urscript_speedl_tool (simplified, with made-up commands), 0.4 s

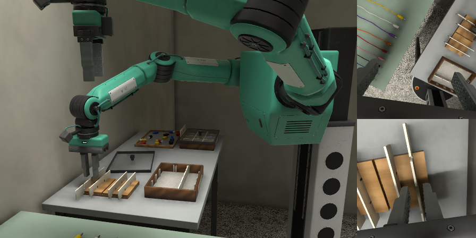R -277 369 869, 0 100 1, -98 0 21, 20. L -181 45 642, 0 100 0, -10 0 99, 110. Camera 419, 0 22 97, 100 1 0

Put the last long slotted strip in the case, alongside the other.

right: speedl(in_tool([-0.001, -0.002, 0.038, 0.00, 0.00, 0.00]), a=5)
right: rq_move(209)
left: speedl(in_tool([0.000, 0.000, 0.000, 0.00, 0.00, 0.00]), a=5)
left: rq_move(0)
